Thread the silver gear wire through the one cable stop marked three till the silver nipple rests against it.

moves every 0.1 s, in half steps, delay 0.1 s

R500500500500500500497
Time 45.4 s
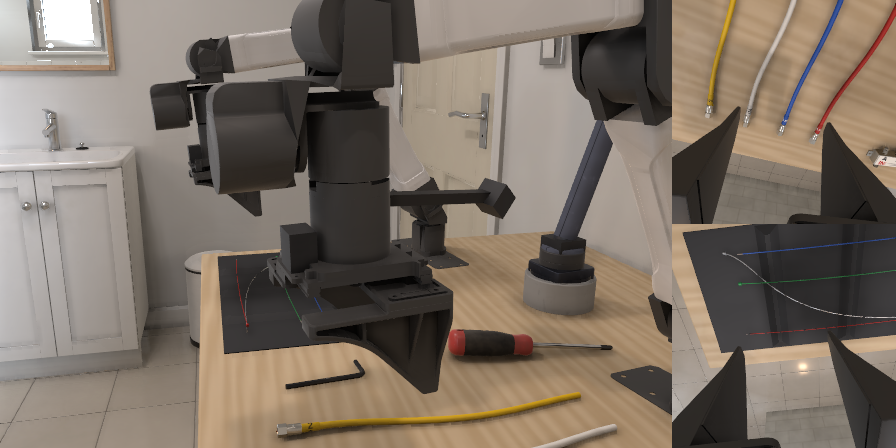C514 R463558496502600500533499406075 L512557357500600501533501406075

R500504498500496500500
R502510492500488498491
R501520486500474498500
R503528478502458498489
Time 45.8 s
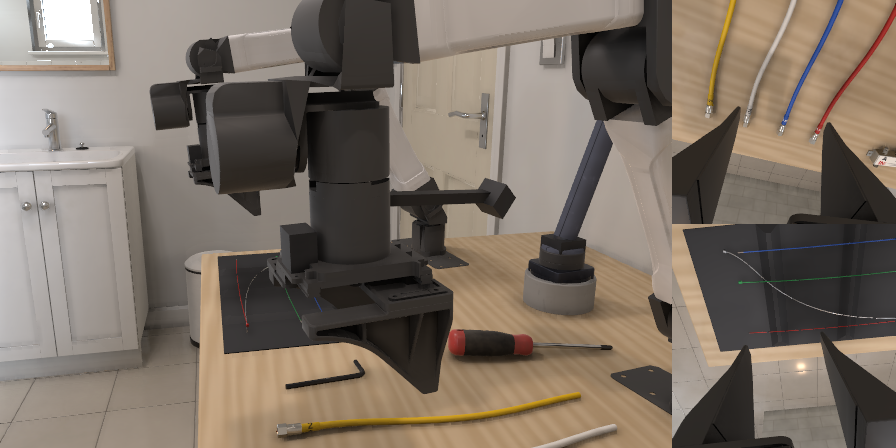C514 R463558495501600500539499408063 L512557357500600501533501406075

R505540470502442498500
R505548464502432498488
R503552462502424498500
R503550462502422498489
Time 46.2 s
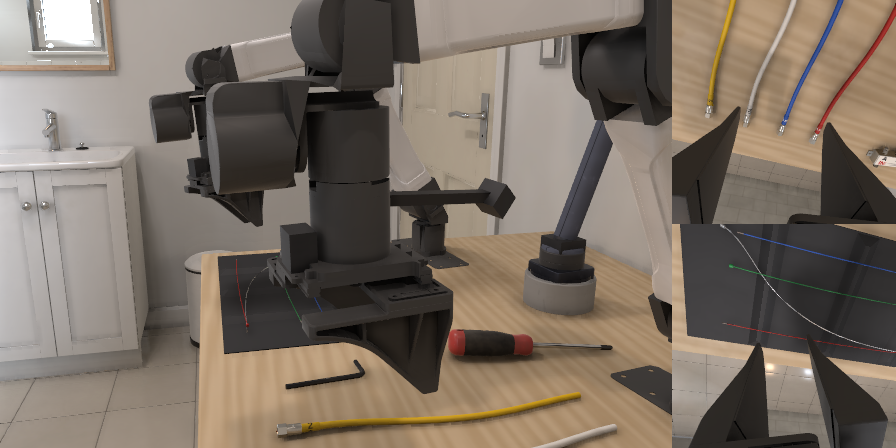C514 R463564489501600500569500428040 L512557357500600501533501406075

R503548462502422500500
R505548462502422500493
R505546464502428500500
R507542470502438498500
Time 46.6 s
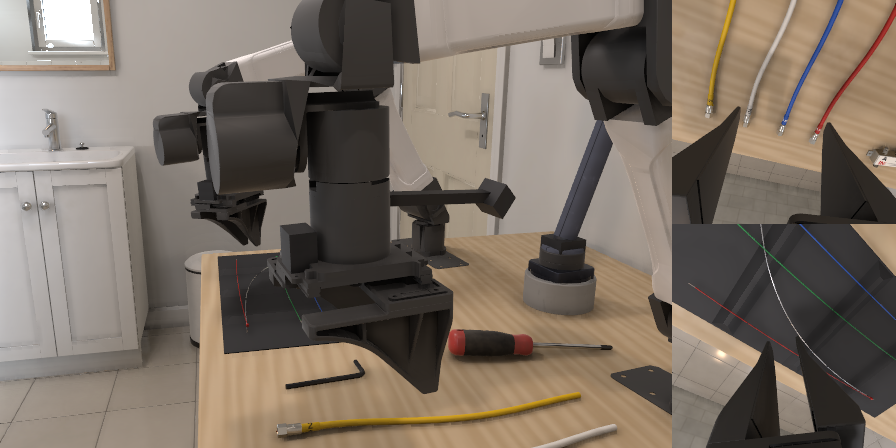C514 R464571483500600500594500465022 L512557357500600501533501406075

R505534478502452498500
R505528486502466498500
R504520492502480498500
R504516498504490498497
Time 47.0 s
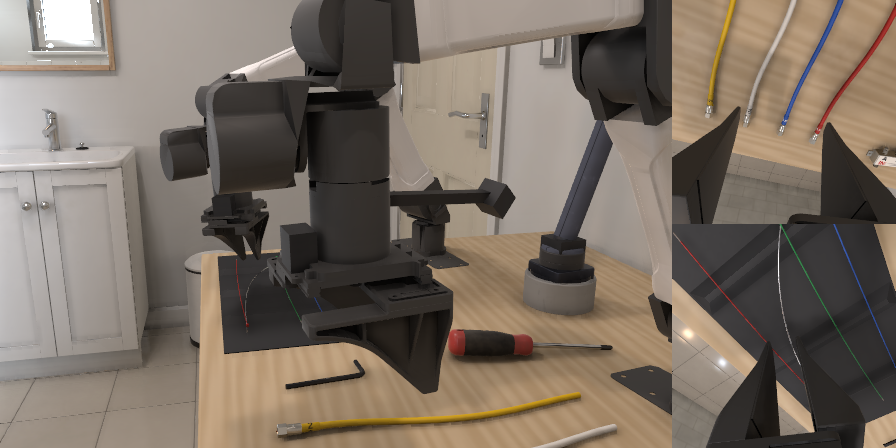C514 R464574479500600500599500487022 L512557357500600501533501406075

R504512500502496498497
hold
hold
hold
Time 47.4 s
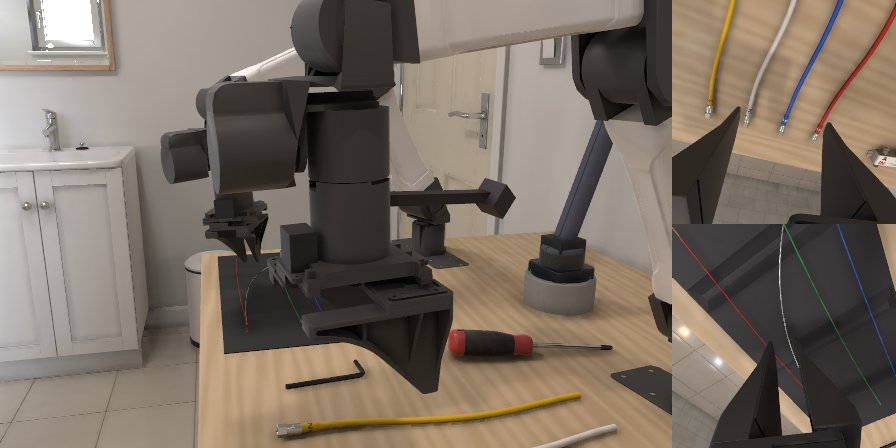C514 R464574479500600500599500487019 L512557357500600501533501406075

R504518496
R506528492
R508540490
R510548490502498498500
R510546494
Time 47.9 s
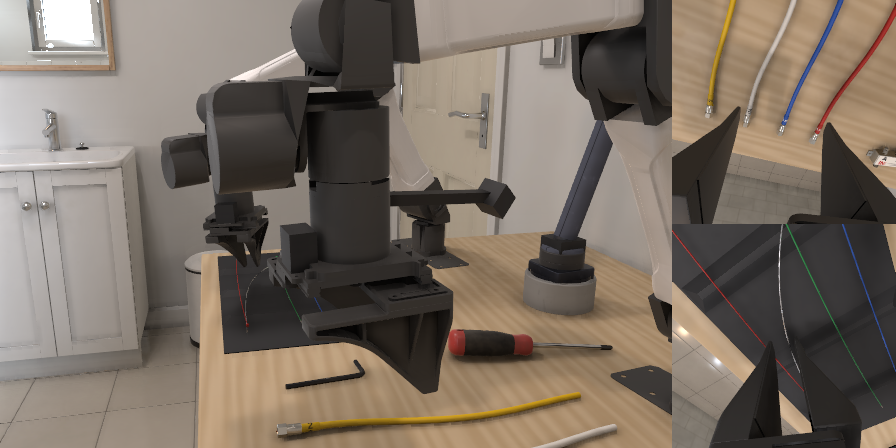C514 R464577478500600500599500488019 L512557357500600501533501406075

R508540498
R506532500
R506526500
hold
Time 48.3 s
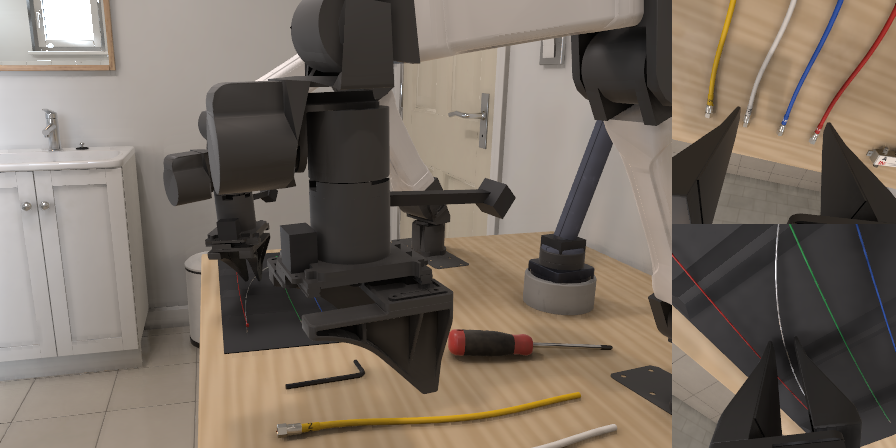C514 R465583478500600500599500489019 L512557357500600501533501406075

hold
hold
R506512500502500498481
hold
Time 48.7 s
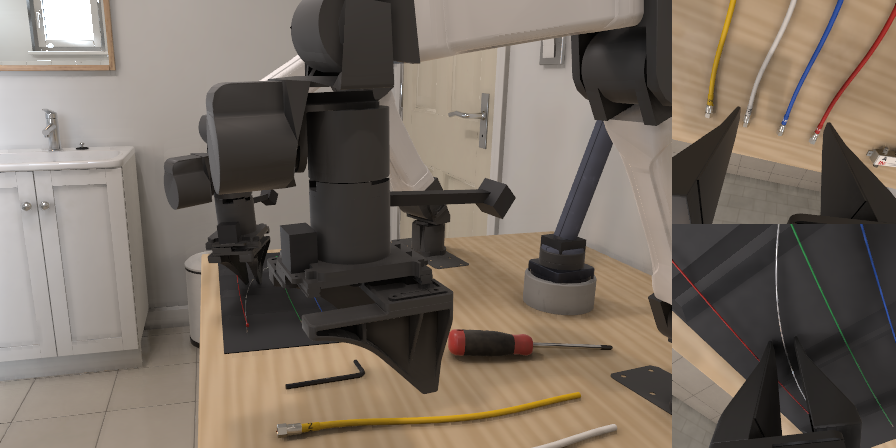C514 R465583478500600500599500489012 L512557357500600501533501406075

hold
hold
hold
hold
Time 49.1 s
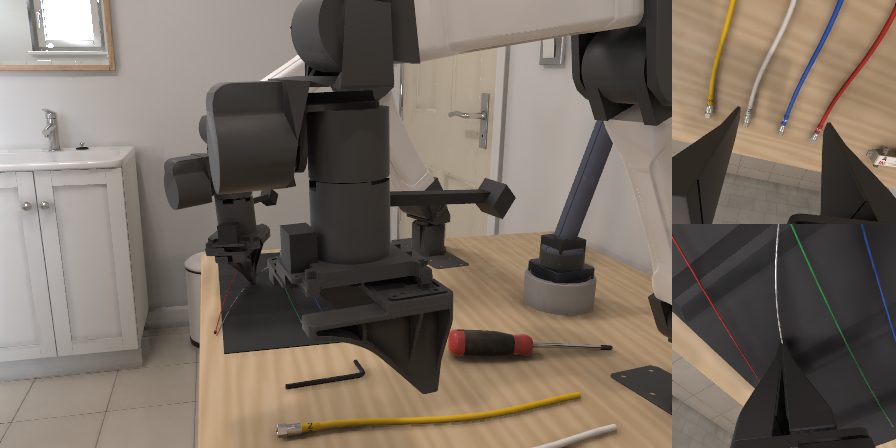C514 R465583478500600500599500489000 L512557357500600501533501406075

hold
hold
hold
hold
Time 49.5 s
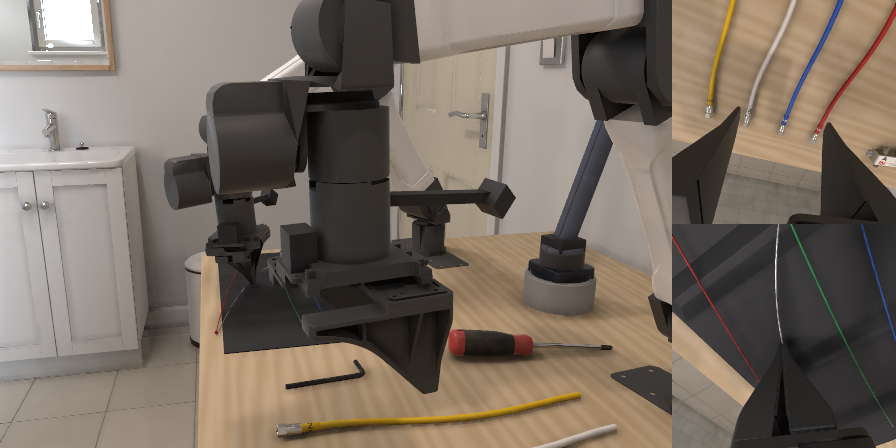C514 R465583478500600500599500489000 L512557357500600501533501406075

hold
hold
hold
hold
